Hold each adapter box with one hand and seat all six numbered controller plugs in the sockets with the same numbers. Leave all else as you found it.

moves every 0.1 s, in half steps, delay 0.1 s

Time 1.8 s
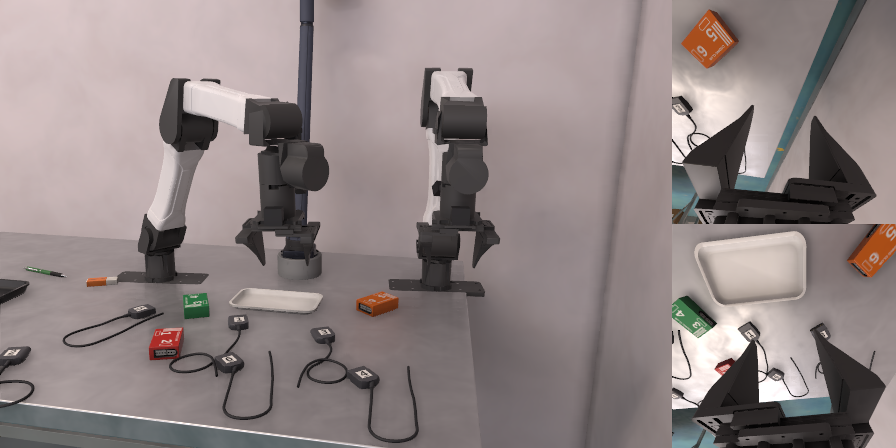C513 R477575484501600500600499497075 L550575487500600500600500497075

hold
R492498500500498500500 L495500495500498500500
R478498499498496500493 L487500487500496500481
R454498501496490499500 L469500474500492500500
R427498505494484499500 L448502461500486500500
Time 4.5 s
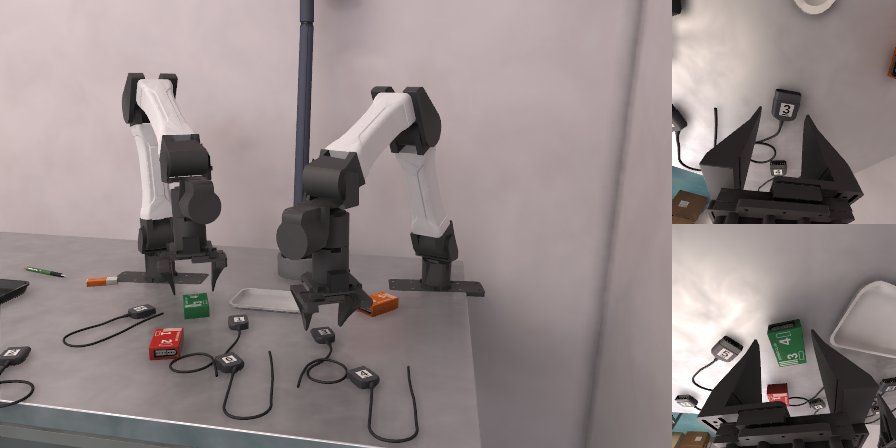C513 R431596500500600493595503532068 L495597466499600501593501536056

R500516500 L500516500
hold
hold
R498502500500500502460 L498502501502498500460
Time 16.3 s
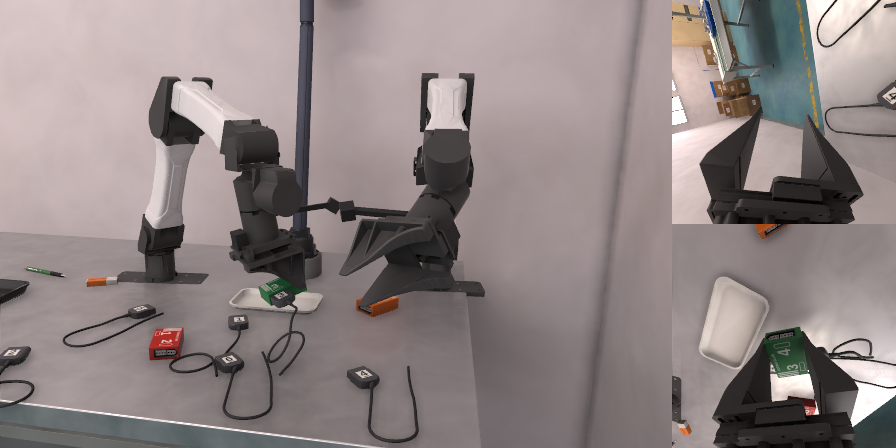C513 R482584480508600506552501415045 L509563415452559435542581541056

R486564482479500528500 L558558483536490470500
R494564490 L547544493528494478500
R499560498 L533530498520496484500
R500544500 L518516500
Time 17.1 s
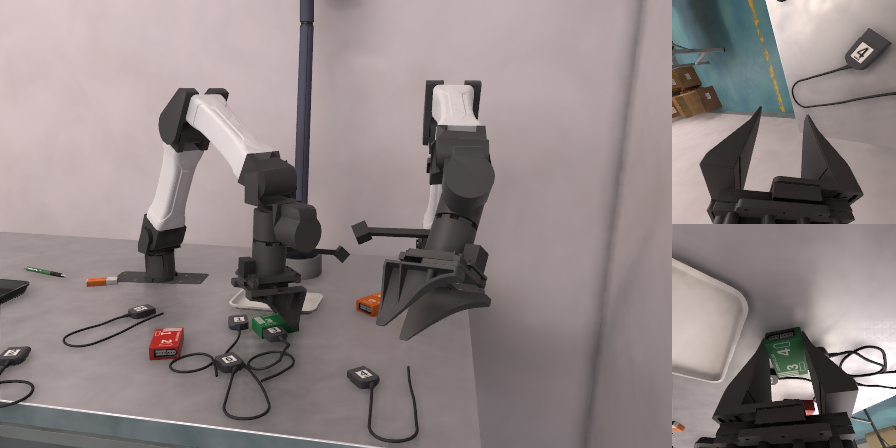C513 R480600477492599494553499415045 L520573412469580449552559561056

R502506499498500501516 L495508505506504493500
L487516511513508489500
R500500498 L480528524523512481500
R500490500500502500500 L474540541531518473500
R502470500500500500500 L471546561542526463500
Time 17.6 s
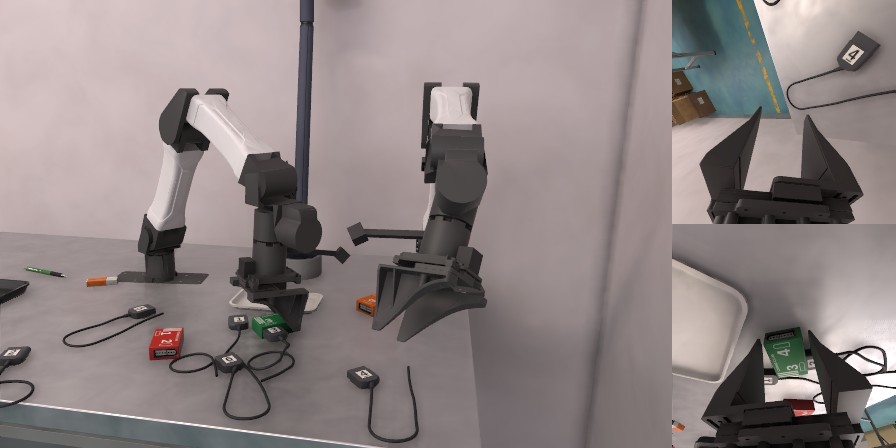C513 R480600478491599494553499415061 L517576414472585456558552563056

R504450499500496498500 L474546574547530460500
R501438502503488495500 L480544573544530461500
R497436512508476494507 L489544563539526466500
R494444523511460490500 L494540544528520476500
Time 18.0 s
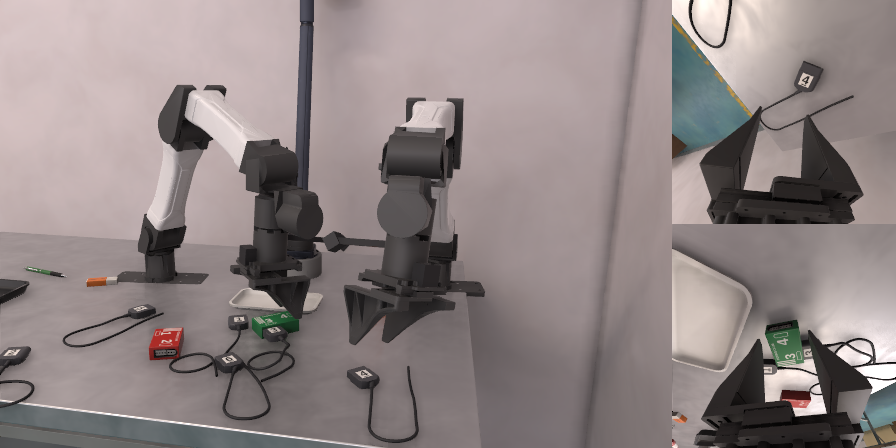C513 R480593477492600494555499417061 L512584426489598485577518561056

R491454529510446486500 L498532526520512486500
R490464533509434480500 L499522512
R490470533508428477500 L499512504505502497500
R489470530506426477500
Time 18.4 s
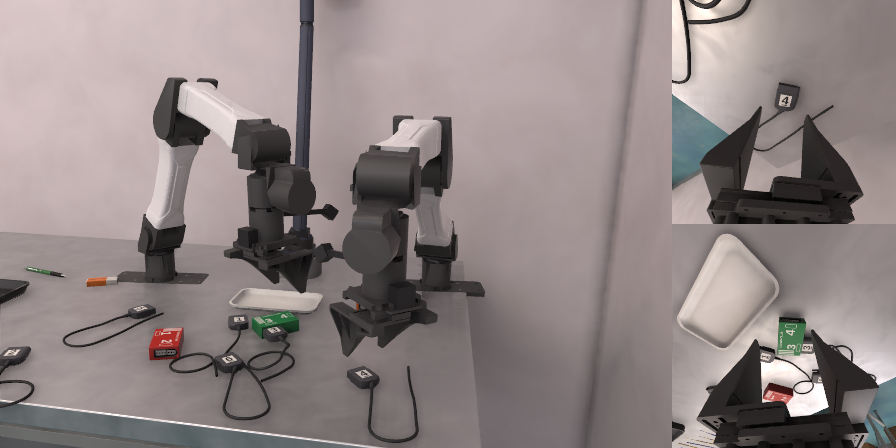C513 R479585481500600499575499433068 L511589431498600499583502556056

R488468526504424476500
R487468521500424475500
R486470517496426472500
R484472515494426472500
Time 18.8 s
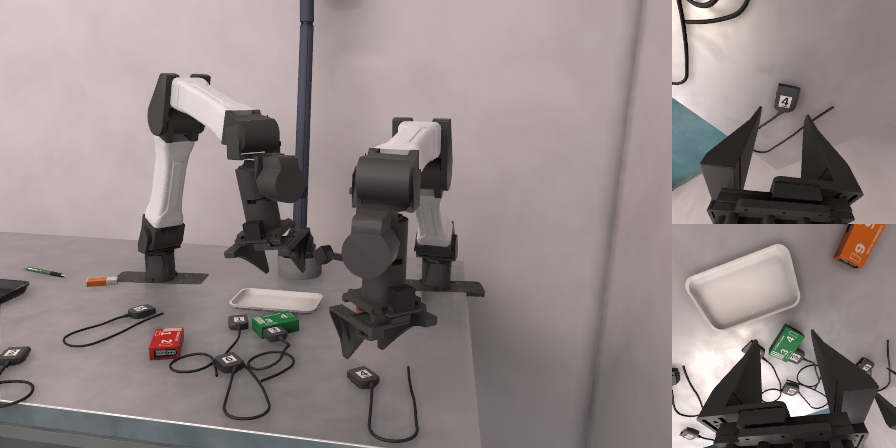C513 R477579487515599506597486481068 L511590432499600500583501556056

R485474513491426471500
R486480509489428469500
R487486503487428468500
R492496498485426468500
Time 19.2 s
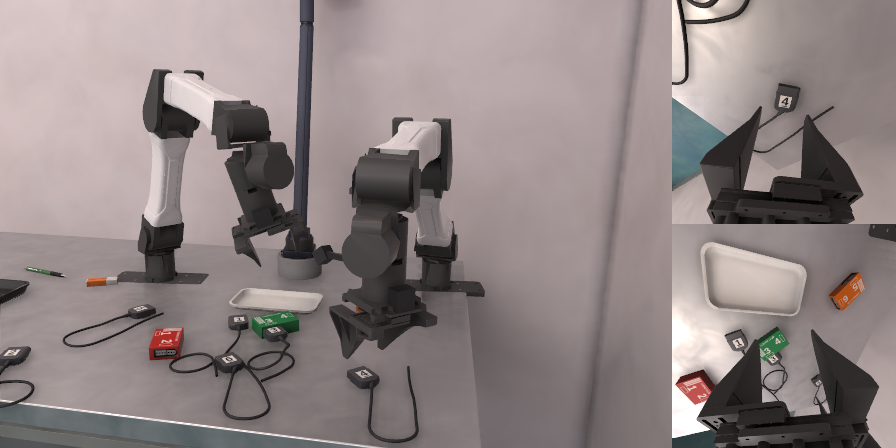C513 R473574490529595512591469528068 L511590432499600500583501556056

R498508493485428468500
R501520486483428467500
R504530483483430467500
R507536479480432464500
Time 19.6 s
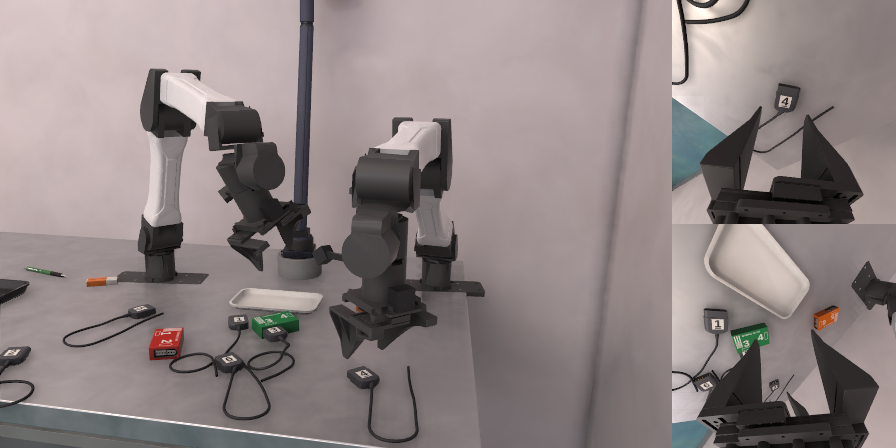C513 R472575489540589520560458568068 L511590432499600500583501556056

R511536478478432462500
R516534477477434459500
R522532479475436459500
R524530477473438458500
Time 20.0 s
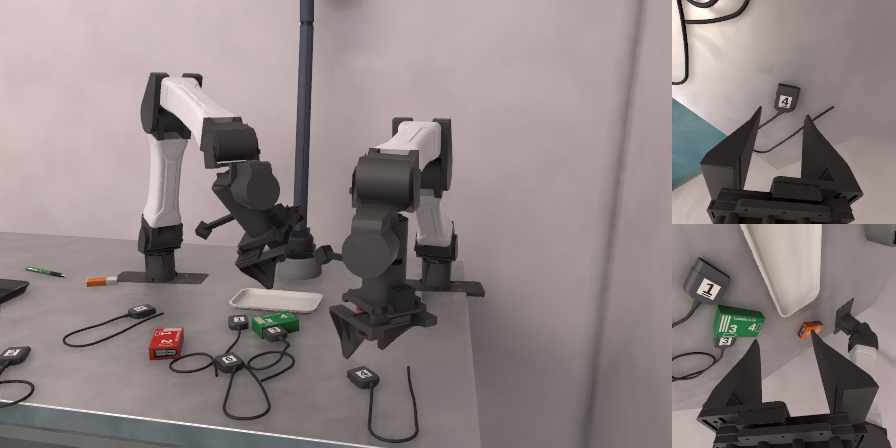C513 R474581485550582528515460591068 L511590432499600500583501556056

R525528475471440458500
R527524476470444456500
R526520478472448456500
R523514483474458463500
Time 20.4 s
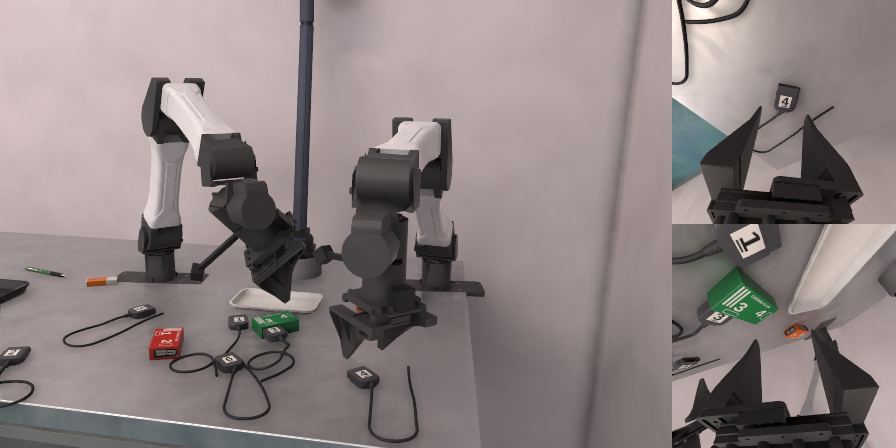C513 R478586481558574534475477594068 L511590432499600500583501556056

R517510488480468472500
R510508494488482483500
hold
R502502499
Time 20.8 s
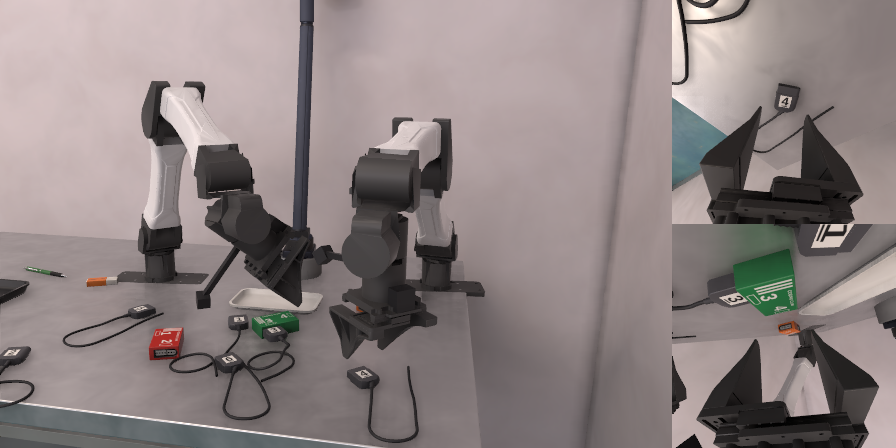C513 R481589478564567539448500585068 L511590432499600500583501556056

R502500499499498498500
hold
hold
R499514496500498500500 L506516499
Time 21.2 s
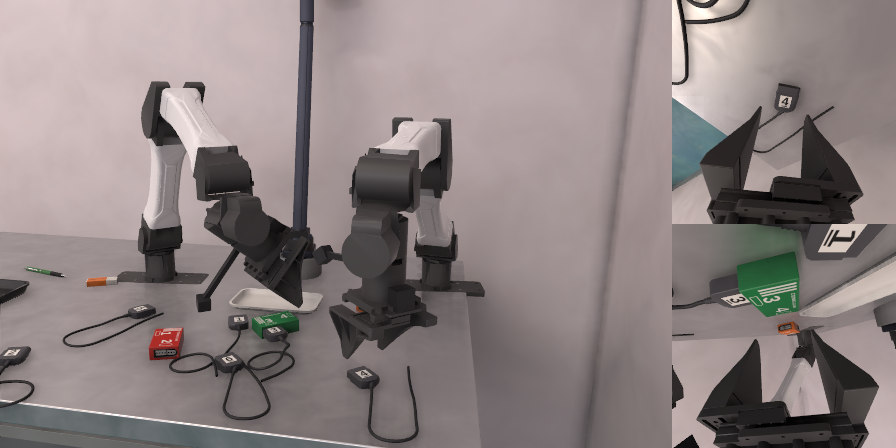C513 R481589478564566539447501585068 L511590432499600500583501556056

R497528495 L511530497499500498500
R495544495500498502500 L509544496
R495554497 L507546496
R494550499 L505540497
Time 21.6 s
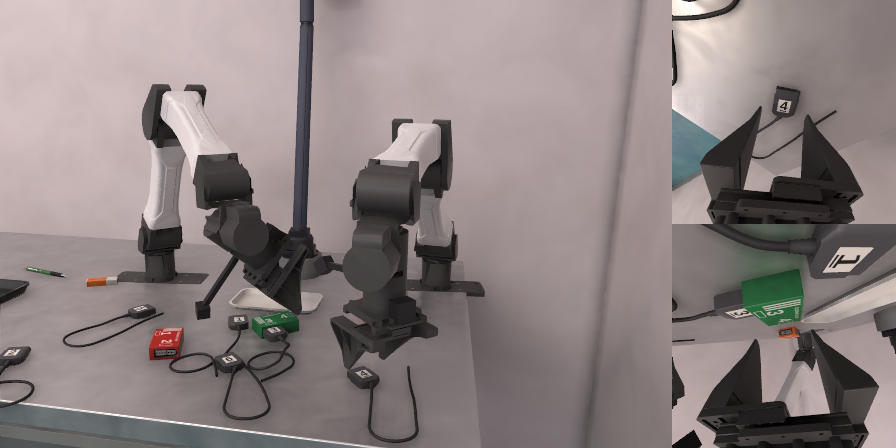C513 R481593477563567539446501584068 L512595431499600500583500556056

R498536501498500500460 L504528499500500500460
R500520500498500500460 L504516499500500500460
R498510500500500502460 L504508499500502498460
R498506500500500502460 L502504499500502498466
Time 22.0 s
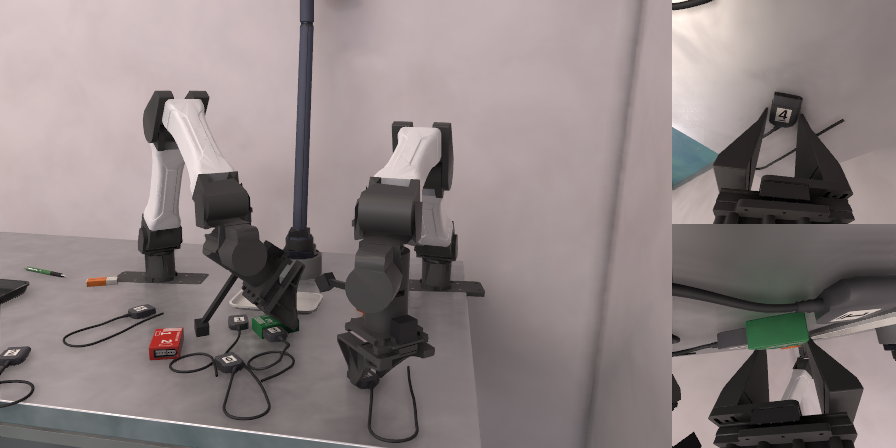C513 R480600477563567539446501584044 L512601431499600500583501556034

R499506498500500502490
R499506498500500502490 L501502502
R499506498500500502490 L502498509498502500500
L503494532498504500500
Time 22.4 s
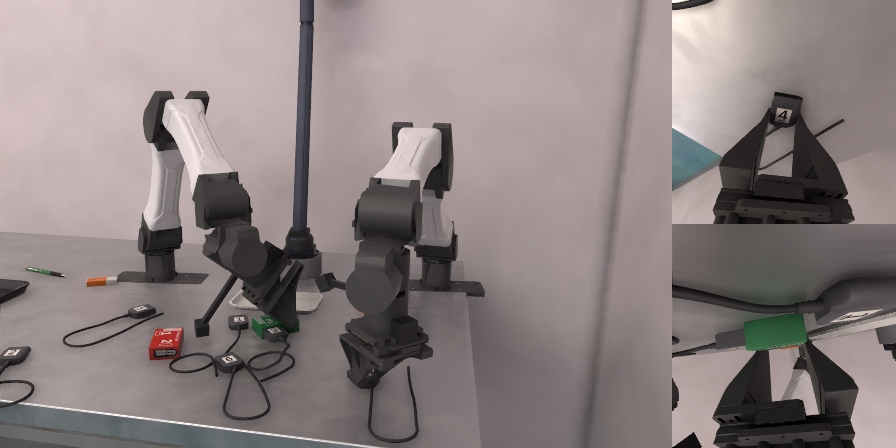C513 R480600477563567540446501584045 L512601431499600500583500556034

L502488558500508498500
L503484581502510499500
L505484592500510500500
L507490600500510500500
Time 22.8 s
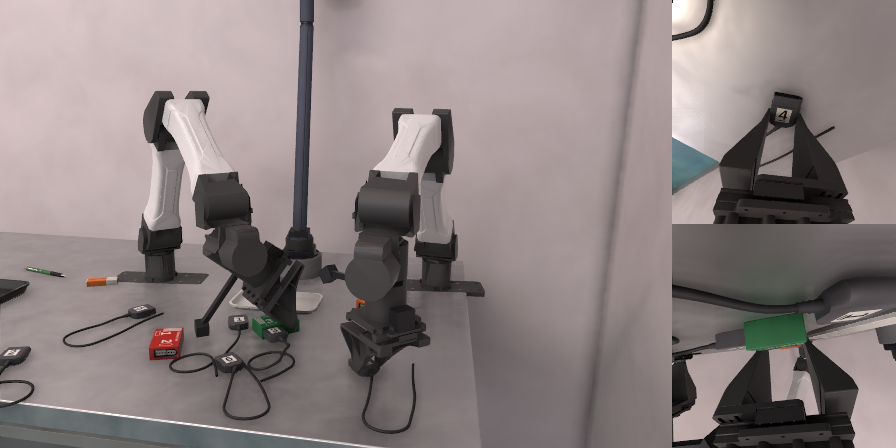C513 R480600477563567540446501584045 L512599440499600500585501553034

L508496603500510500500
L510504603500510500500
L512510595500510500500
L510516560
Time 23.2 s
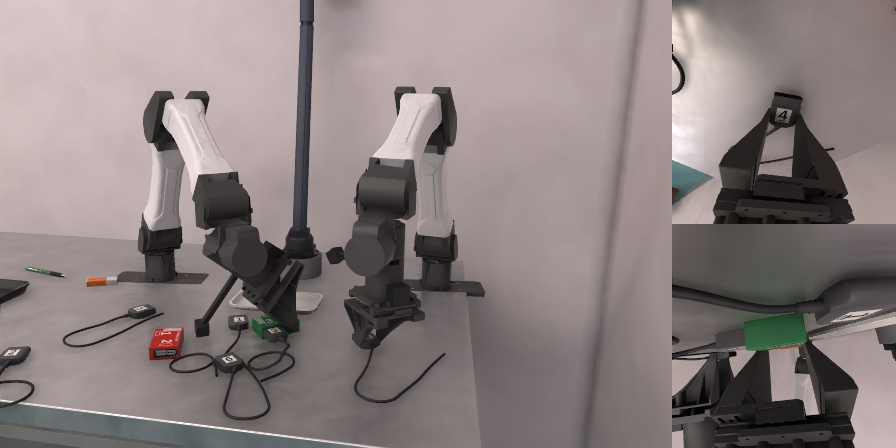C513 R480600477563567540446501584045 L514598459499600500588501548034

L506518524500502500500
L502514499
L502506492500500500510
L500504492500500500509
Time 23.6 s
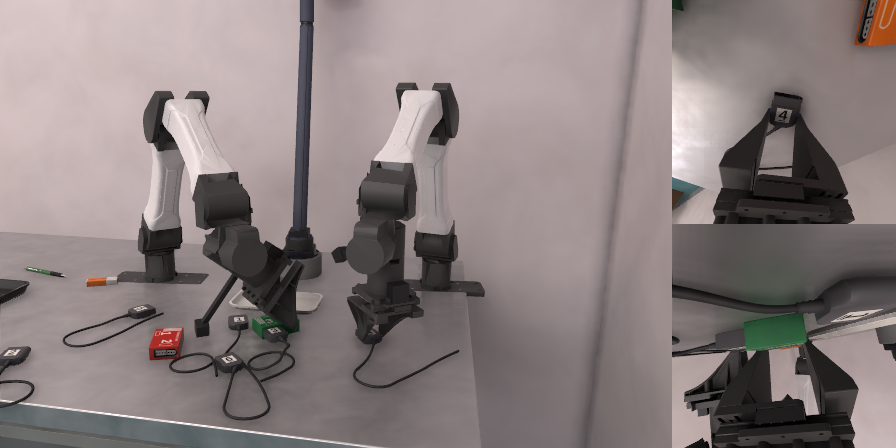C513 R480600477563567540446501584045 L515601466499600501589501546034

hold
hold
L500502498501500502500
L500500500513500507500
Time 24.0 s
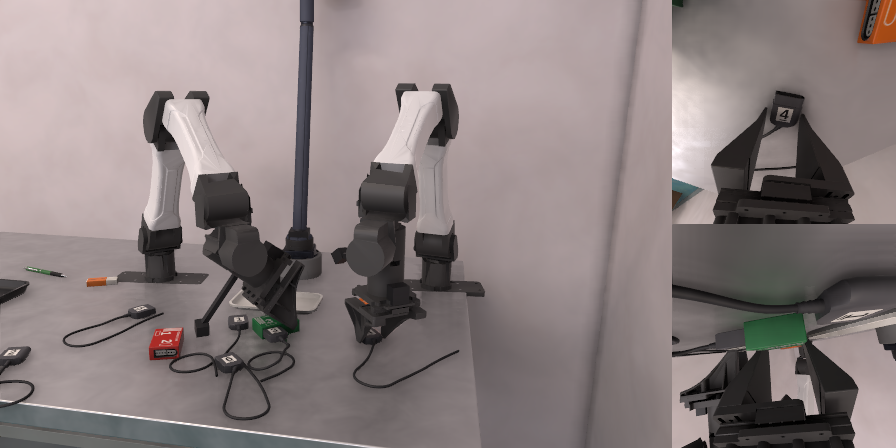C513 R480600477563567540446501584045 L515601466499600501589500546043

L497496503528502513500
L496494507546502523500
L496494509558500531500
L496494507556498530500
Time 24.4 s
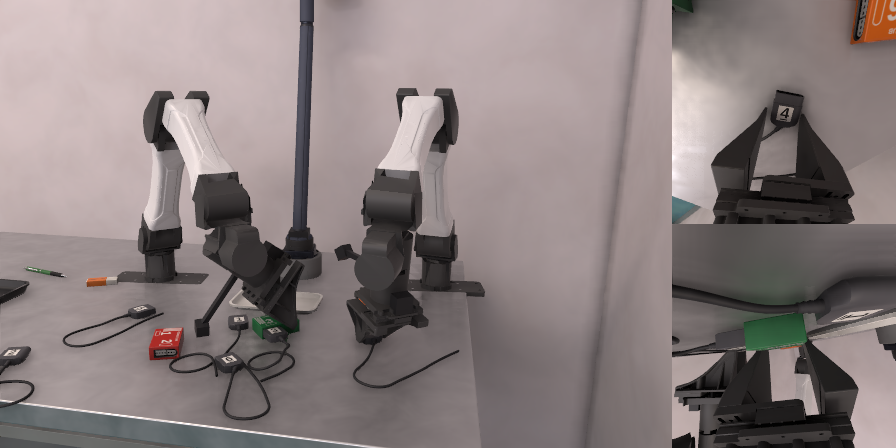C513 R480600477563567540446501584045 L515601466492598517589499546043

L495496503546498523460
L498498501527500515460
L498500501513500507464
hold
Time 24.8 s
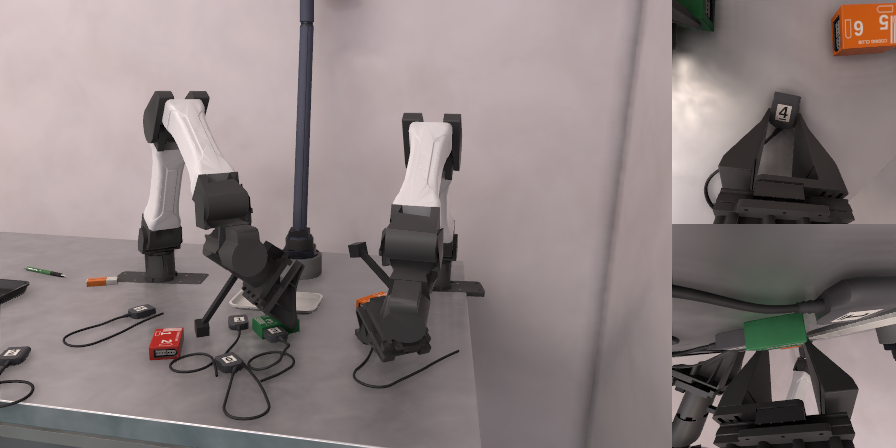C513 R480600477563567540446501584045 L514600467477587545588499547034

hold
hold
R499496498 L498492501499500504500
R499484498 L498480500495500503500
R501470496498502501500 L497462495491498504500
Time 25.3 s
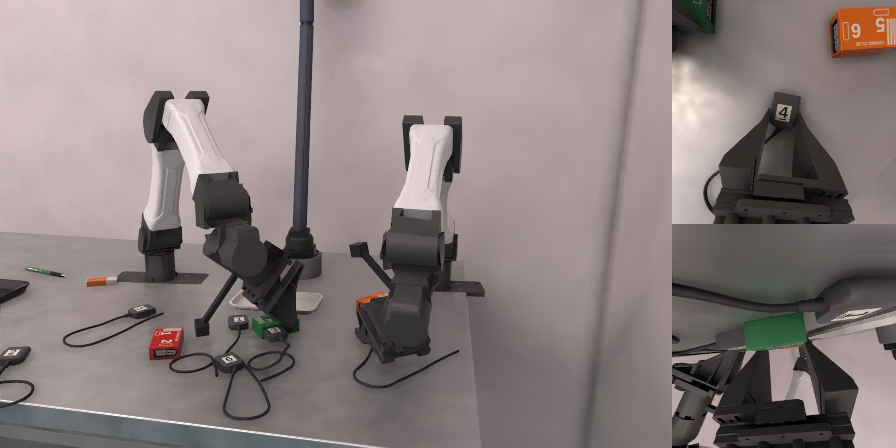C513 R480599477563567540446500584045 L514599467477586545588499547034

R504458493497504503500 L500450490489492503500
R514458477492512508500 L505448481488478505500
R524468459487522513500 L510452465488462505500
R539484440482536514500 L520462445492444508500
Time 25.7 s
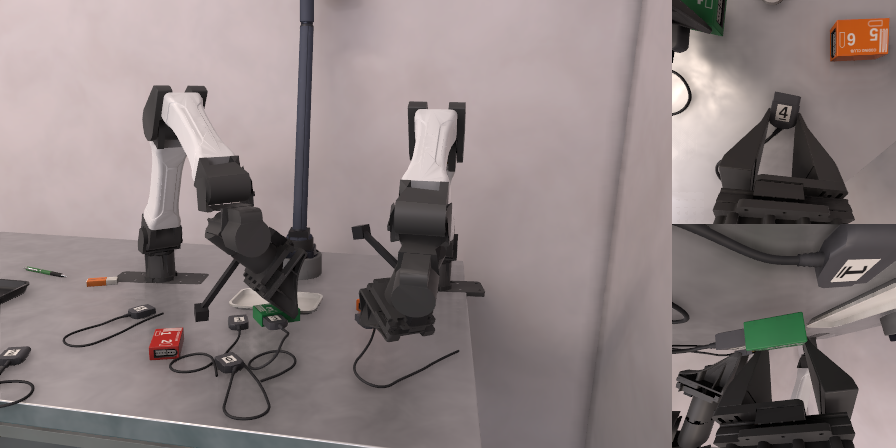C513 R481594476562569537449501586045 L515592465473588538586504551034

R551494424480550514500 L529472431496432509500
R561494416480560507500 L537478423497426512500
R566488413480566499500 L540478421499426512500
R572478417480566489500 L531480433501436513500
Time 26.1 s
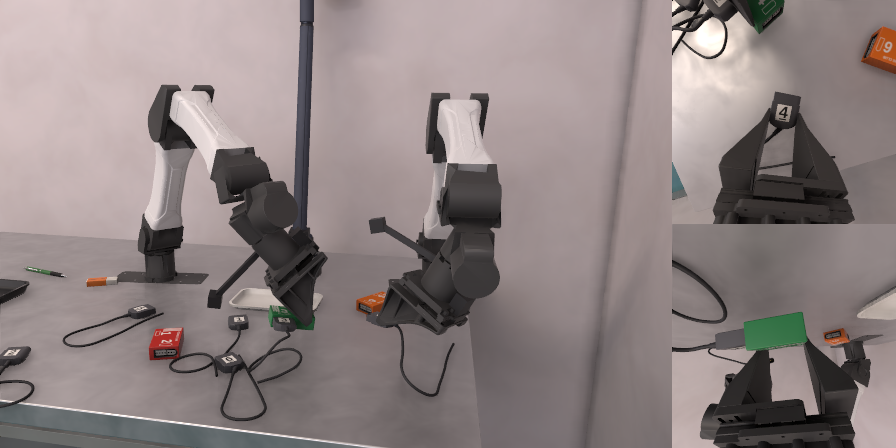C513 R490592463562578510475508596045 L520587454457588521559510580034

R572472425483562484500 L514482452501448513500
R564470439486552480500 L490488473502466511500
R552474455490540481500 L474494490501482506500
R533480473495524488500 L473498500
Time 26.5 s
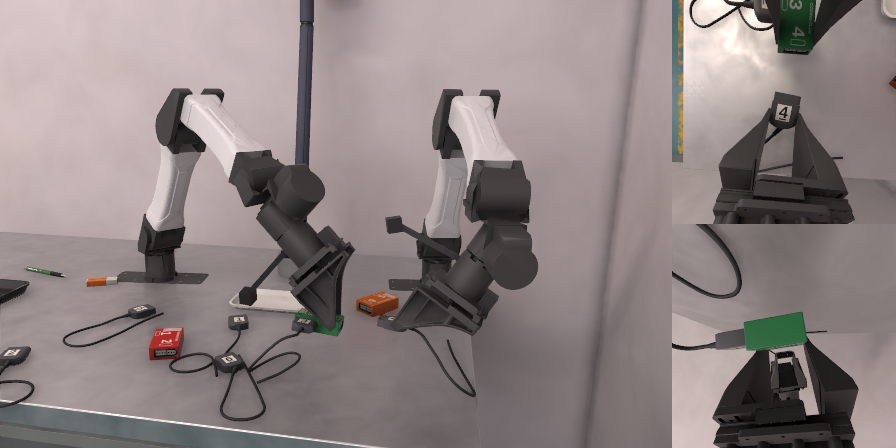C513 R503587449566571474519518597045 L522584443446584503526513596034

R520488484498512493500 L481498504
R510492492 L489498502500498502500
hold
hold
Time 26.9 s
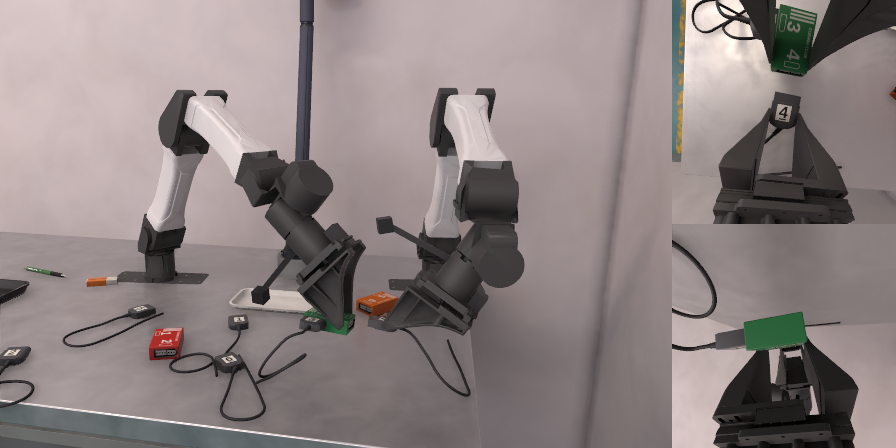C513 R506586447566568469526518595045 L520585444446584503524513596034

hold
hold
hold
hold
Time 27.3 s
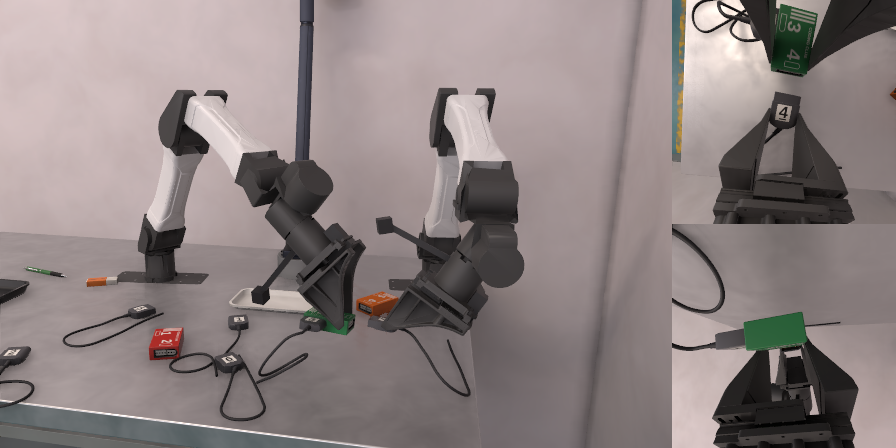C513 R506586447566568469526518595045 L520585444446584503524513596034

hold
L489498502
L479502503501498504500
L470508505501496504500
L468510507501494504500
L474508506501496504500
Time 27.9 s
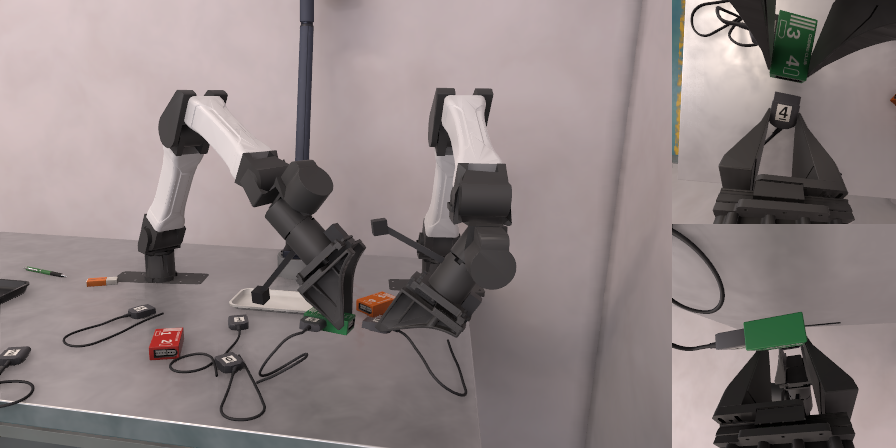C513 R506586447566568469526518595045 L517585444445584503524513596034

L483502502
hold
hold
hold
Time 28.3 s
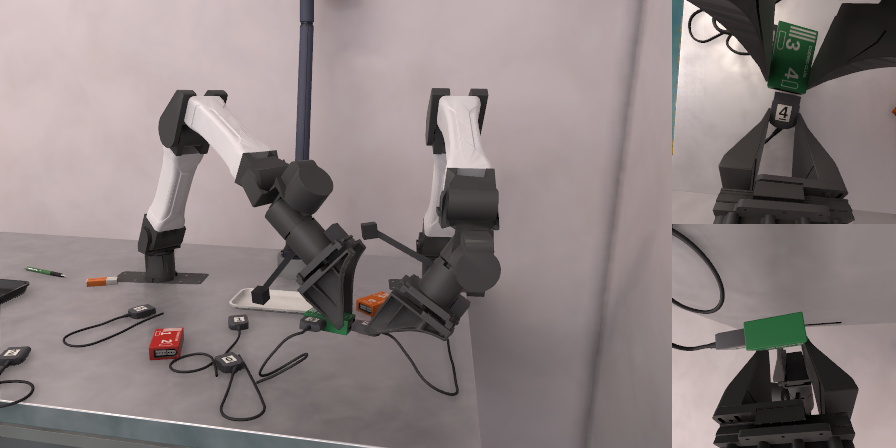C513 R506586447566568469526518595045 L514587445444583502522512597034

L496498499500498500500
L494498501500498498500
R503494495497500497500 L492498500
R506492493 L489498502500500500500
R518484494494498490500 L486490505502500507500
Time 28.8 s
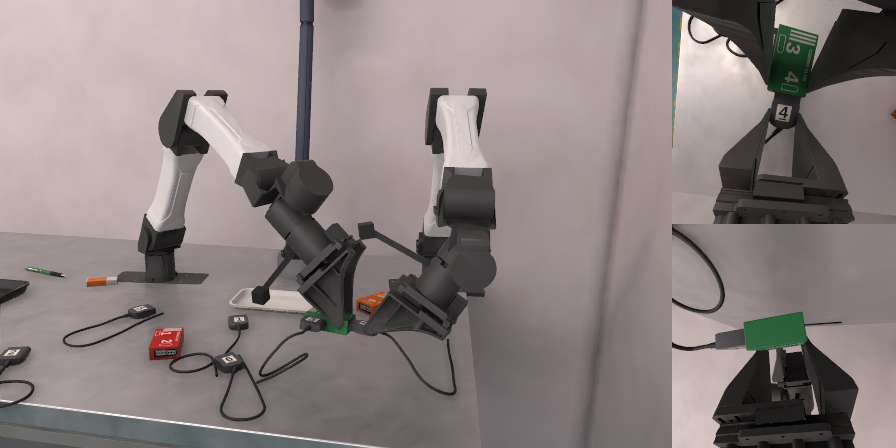C513 R506586447566568468526518595045 L512587445445583502522512597034

R527474490491496486500 L481484510503500511500
R529472491491494486500 L483482510505500512500
L484484508
hold
hold
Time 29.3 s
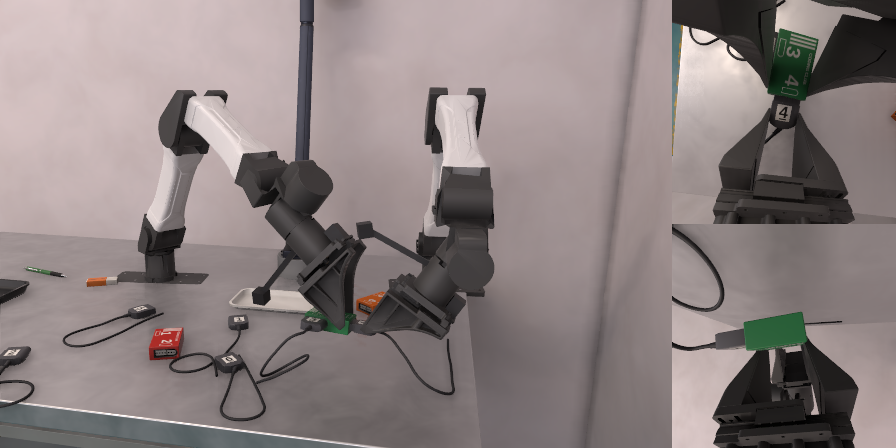C513 R507585447567567468526519595045 L512587446444583502521512597034

R538460487488494481500 L474476514506502516500
R552446482484490473500 L465468518509502523500
R570428476478486464500 L453460524511504530500
R585410473472484456500 L443452531514504536500
R597394472469480449500 L436444536517504541500
R606382470464478444500 L431438539518506545500
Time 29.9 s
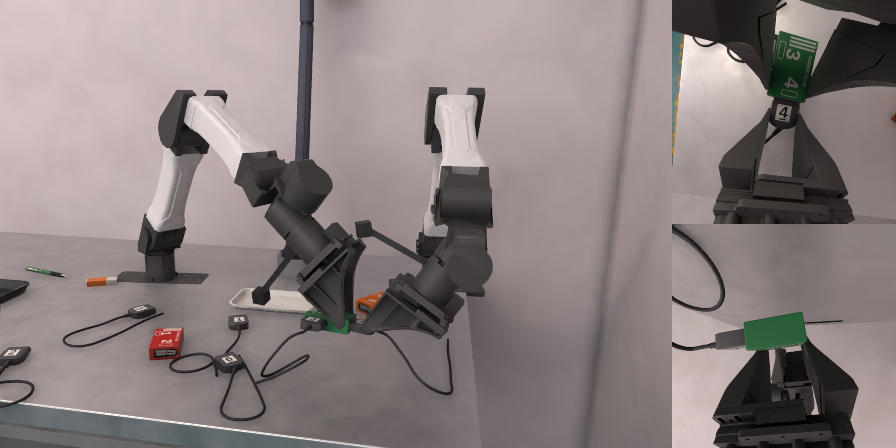C513 R507585446568566468526519595045 L510586446443582503521511597034

R608380471465478442500 L433436537518506545500
hold
hold
R579412472473486458500 L457454525513504532500
R547444476482492473500 L472470514507502520500
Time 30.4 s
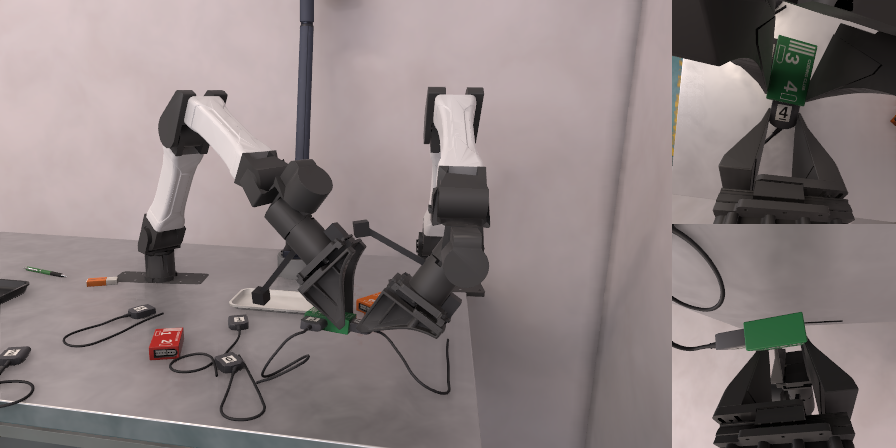C513 R507584446568566468526519595045 L509586446443582503521511597034

R513478487492498490500 L493488502502500507500
R484506498501504504500 L512502493497498495500
R472518506505506512500 L519508490497498489500
R467526510509506514500 L523512489495498486500
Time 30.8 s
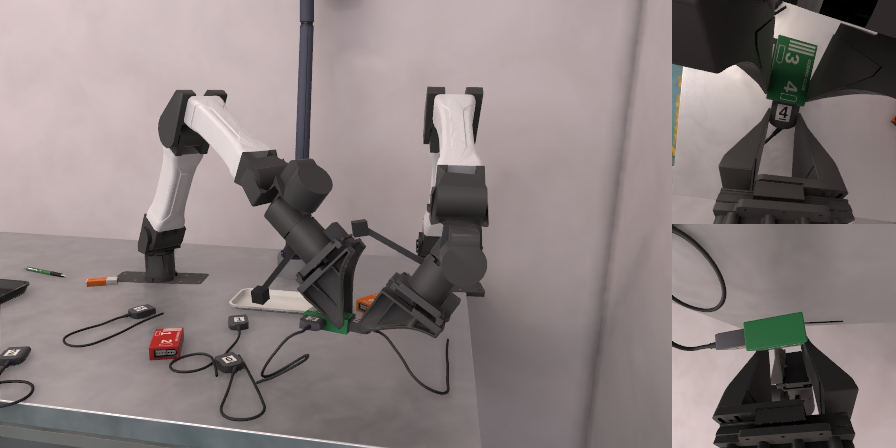C513 R506585446566568468526519595045 L510586445444583501521513597034

R468524513509504514500
L517510490
R470524513 L514510491496498491500
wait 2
R487508511505500505500 L502502499499500498512
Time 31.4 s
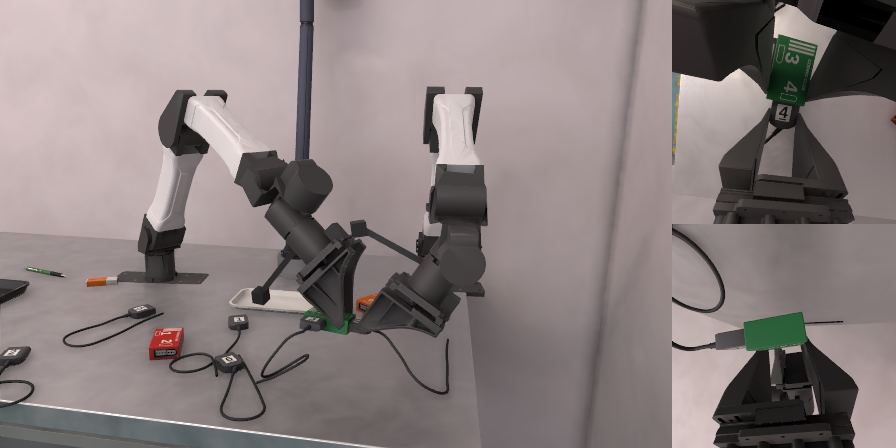C513 R505586446565568467527519594045 L511587445446584501521512597034

R502496509500498498500 L492494506501502502500
R507492506 L492494506501502502500
R506490501499498498500 L497492503
L509482498
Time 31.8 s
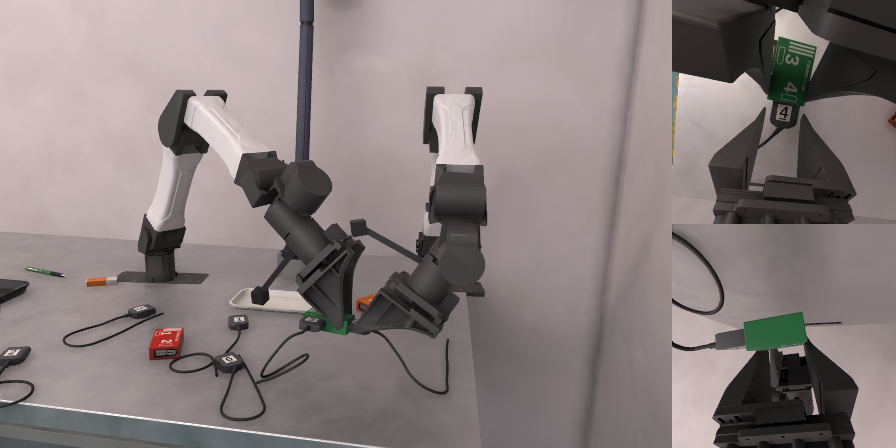C513 R506586447566568468526519595045 L510586446445583502522512597046

R504494499 L519470498500498502500
R505494495500500498500 L540462495500494502500
R509496490503502495500 L562460490498488501510
R521504482509506490500 L580466482498480501500
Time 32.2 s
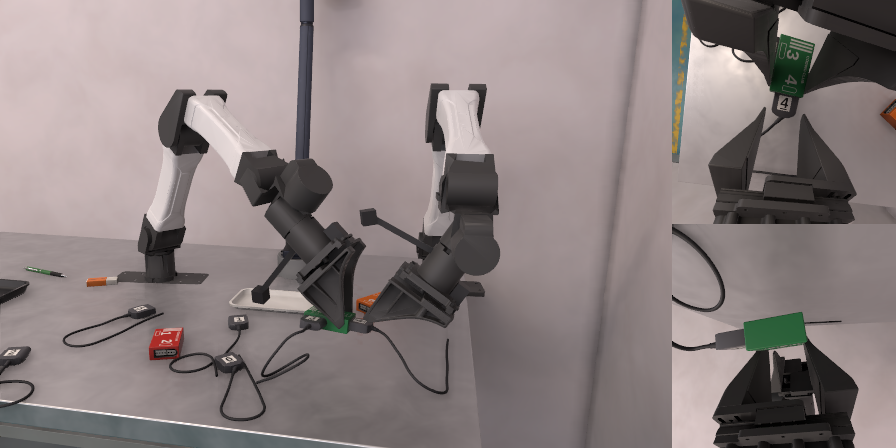C513 R506585446566568468526518595045 L515581445445583501519512598046

R529516472513508487500 L590476477500476502500
R535532467514508485500 L577486480500478502500
R532548471514508485500 L559492486500484502500
R523556481 L532496493500490502500
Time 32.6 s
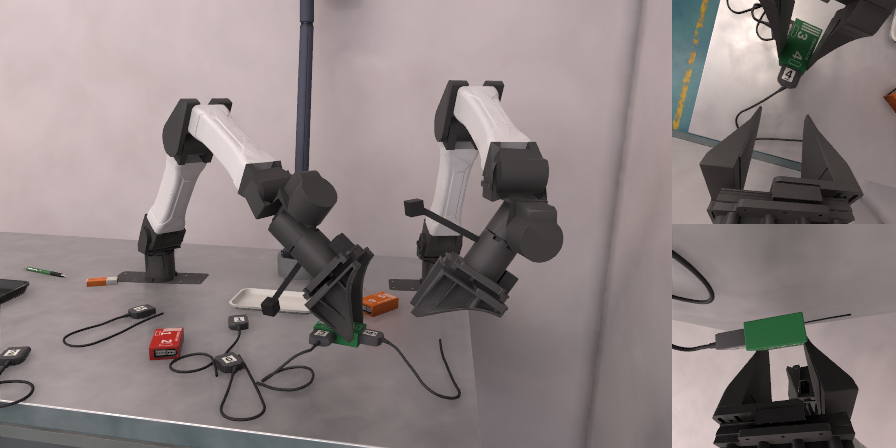C513 R510590442569566471532508594045 L530578441445583492504512599056

R513554491
R505538495501500496500
R504524499
hold
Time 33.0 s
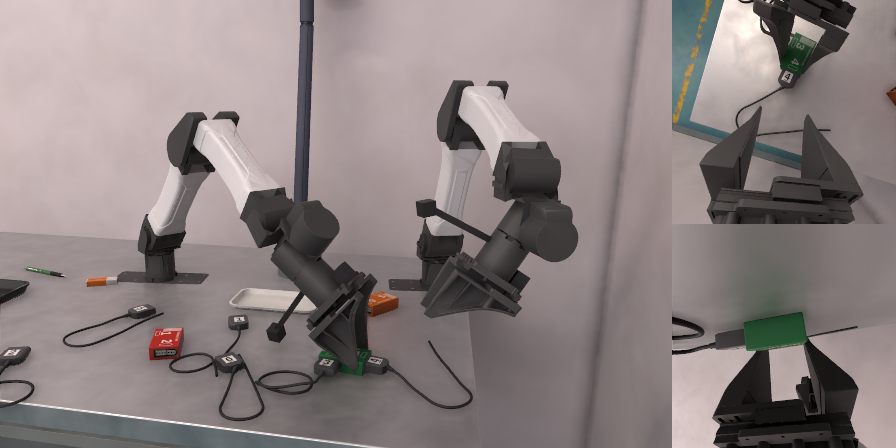C513 R512599441571565472534504594045 L533577441445583491501512599056

hold
hold
R500500500500500500500
hold
hold
hold
R500502500500500500517
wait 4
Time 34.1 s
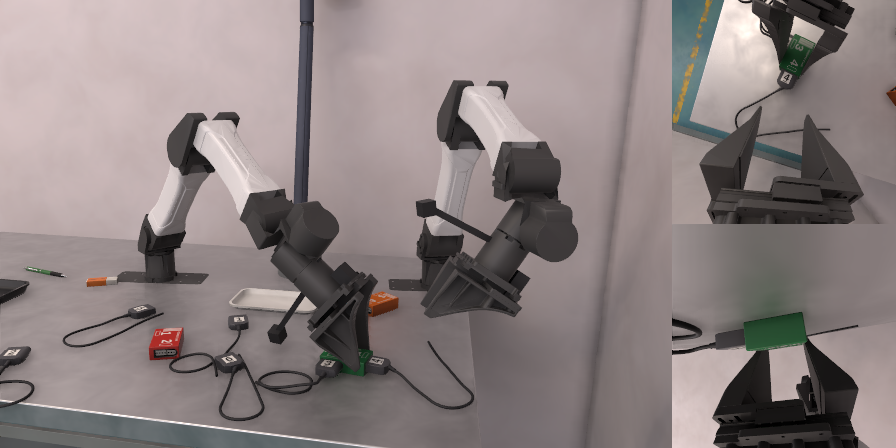C513 R513599440571564472534504594045 L533577441445583491501512599056

hold
R500500500
R500498502
R500488500
R501470496502502500500
R492454492503504503500
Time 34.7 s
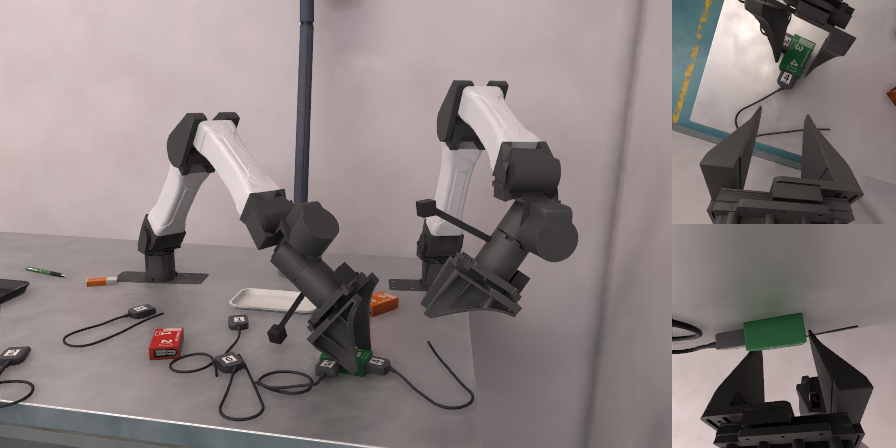C513 R513598441571564472534504594062 L533577441445583491501512599056

R470450489508512508500
R436462484515522514507 L492498500500504500500
R399484482524536520500 L482502500499508496500
R370500485533546526500 L463506499500518492500
